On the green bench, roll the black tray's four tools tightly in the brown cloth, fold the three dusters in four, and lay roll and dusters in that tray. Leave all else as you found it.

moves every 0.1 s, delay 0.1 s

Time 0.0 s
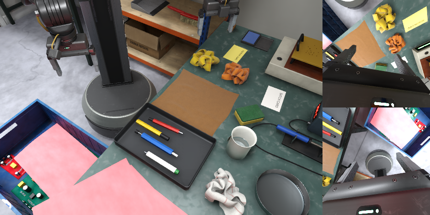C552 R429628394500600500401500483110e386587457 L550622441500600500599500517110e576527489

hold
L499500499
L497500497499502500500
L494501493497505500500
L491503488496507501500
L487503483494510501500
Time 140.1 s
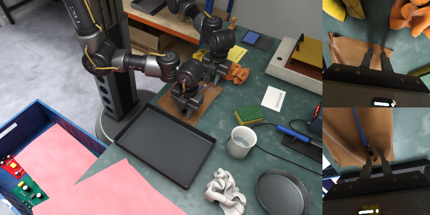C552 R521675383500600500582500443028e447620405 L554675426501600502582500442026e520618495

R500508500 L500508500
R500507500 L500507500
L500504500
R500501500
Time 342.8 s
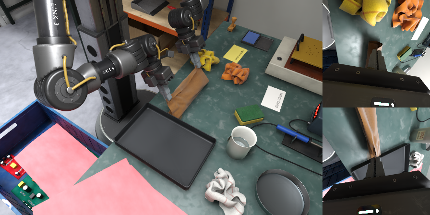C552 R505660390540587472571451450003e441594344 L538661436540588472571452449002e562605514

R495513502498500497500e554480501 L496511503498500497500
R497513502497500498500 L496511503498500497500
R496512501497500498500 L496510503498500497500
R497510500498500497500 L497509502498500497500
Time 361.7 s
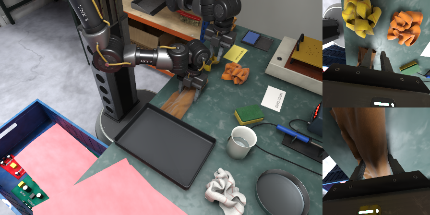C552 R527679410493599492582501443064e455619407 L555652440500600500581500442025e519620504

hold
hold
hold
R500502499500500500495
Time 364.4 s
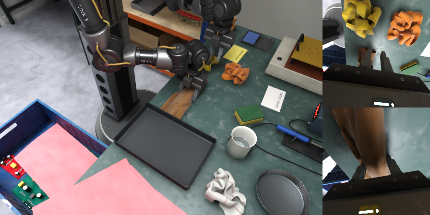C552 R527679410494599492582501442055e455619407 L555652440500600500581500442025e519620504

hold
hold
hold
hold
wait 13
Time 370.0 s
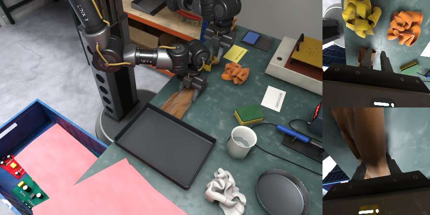C552 R527679410493599492582501442055e455619407 L555652440500600500581500442025e519620504

hold
R501501499
R501500499
R500499499
R500498500
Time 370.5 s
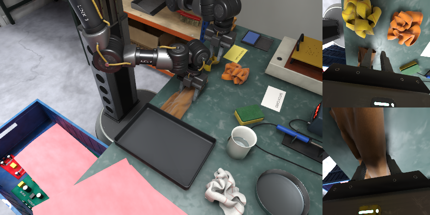C552 R527679410494599492582500442055e455619407 L555652440500600500581500442025e519620504

R500498500
R500498500500500500495
R500497500
R500496500
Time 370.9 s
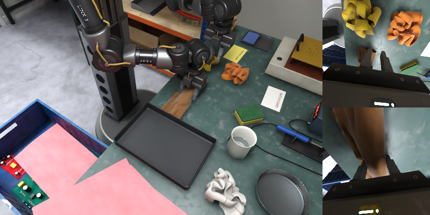C552 R527678410494599492582500442047e454619407 L555652440500600500581500442025e519620504

R500497500500500500495
R500498500
R500498500500500500495
R500498500
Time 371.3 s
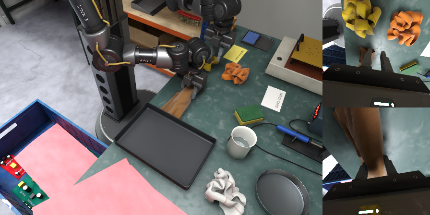C552 R527677410494599492581500442037e454619408 L555652440500600500581500442025e519620504

R500499500500500500497
hold
hold
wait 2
R500500500500500500504
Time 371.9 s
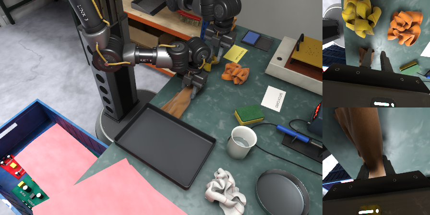C552 R527677410494599492581500442036e454619408 L555652440500600500581500442025e519620504

R501500500
R501501501
hold
R500502500
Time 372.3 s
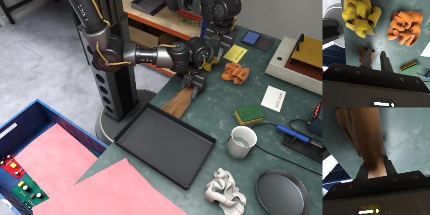C552 R528677410494599492581500442040e455619408 L555652440500600500581500442025e519620504

R500503500
R499504500
R499504500
R500504500
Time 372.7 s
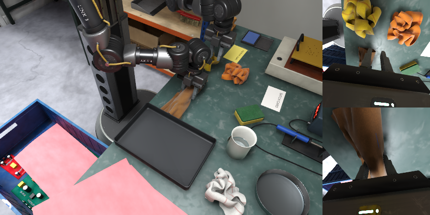C552 R527678410494599492582500442040e455619407 L555652440500600500581500442025e519620504

R500504500
hold
hold
hold
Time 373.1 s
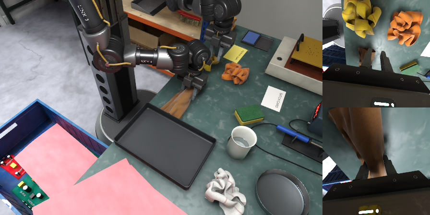C552 R528679410494599492581500442040e455619407 L555652440500600500581500442025e519620504

hold
R500501500500500500496
hold
R500501499500500500497
R500501499
R500501500500500500496
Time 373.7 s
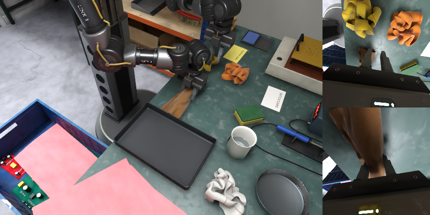C552 R527679410494599492581500442037e455619407 L555652440500600500581500442025e519620504

hold
R500501499499500500506
hold
hold
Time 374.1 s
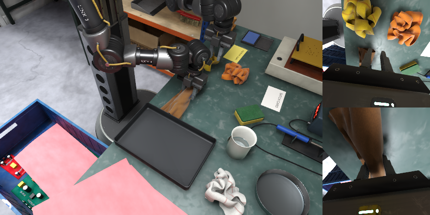C552 R527679410494599491582500442036e455619407 L555652440500600500581500442025e519620504

hold
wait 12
R500500500
R501498500
R501497500
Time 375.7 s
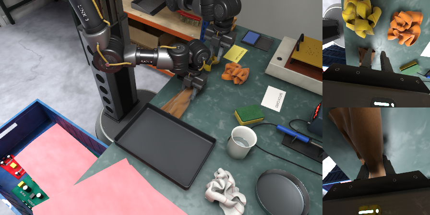C552 R527679410494599491581500442036e455619407 L555652440500600500581500442025e519620504

R501495501
R501495501
R502494501
R502494501
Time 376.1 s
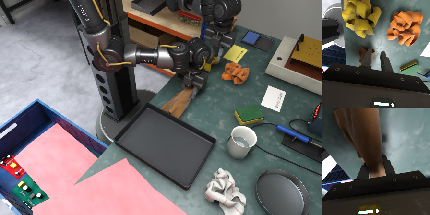C552 R528677411494599491581500442036e455619407 L555652440500600500581500442025e519620504

R502494502
R501495502
R501495501
R501495501
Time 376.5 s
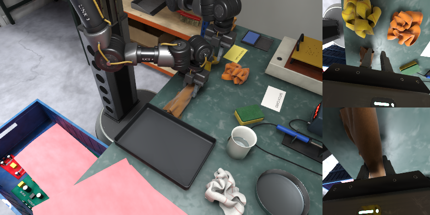C552 R529675411494599491581500442036e456619408 L555652440500600500581500442025e519620504

R501496501
hold
hold
hold
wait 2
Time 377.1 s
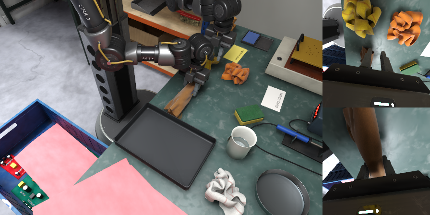C552 R529674411494599491581500442036e456619409 L555652440500600500581500442025e519620504

R501494499500497500500
R502489498500494500500
R502487498500493500500
R502489497500493500506
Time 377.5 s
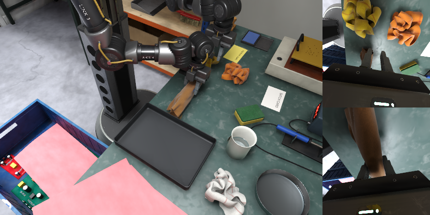C552 R529671411494599491585500447036e456619409 L555652440500600500581500442025e519620504

R502491497500493500500
R503492498500492500500
R503494497500489500500
R503496497500486501500
